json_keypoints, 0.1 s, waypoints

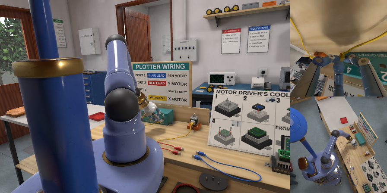R 579 125 60, 46 -42 -78, 75 65 10, 13, tips 0 -4 141, 9 16 144, 18 -10 95. Base. Camera -386 -362 485, 83 51 -24, 51 -86 -6
{"arm": {"points": [524.2, 175.1, 153.7, 567.2, 114.4, 58.1, 591.7, 135.6, 61.2], "thumb": [0.0, -3.6, 140.7], "index": [9.3, 16.0, 144.3], "middle": [18.0, -10.1, 95.0]}, "base": [0.0, 0.0, 0.000]}

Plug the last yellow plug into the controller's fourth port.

{"arm": {"points": [531.8, 192.9, 152.6, 574.2, 121.5, 65.4, 587.7, 135.9, 62.5], "thumb": [0.0, 11.1, 129.8], "index": [-1.9, -4.6, 133.9], "middle": [17.7, -10.5, 94.7]}, "base": [0.2, 0.1, -0.001]}
